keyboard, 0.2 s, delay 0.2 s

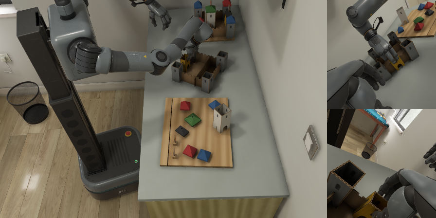R 24 1143 1305, 0 100 2, -87 -1 49, 27, tips 16 25 123, 25 68 124, 6 68 124, -14 43 56. L -107 1040 1467, 1 100 0, -86 1 51, 45, tips 17 -16 123, 26 -78 124, 6 -78 124, -15 -78 121. Base. Camera 1232, -6 77 64, 100 8 0

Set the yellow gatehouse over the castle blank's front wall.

R> f2 x15
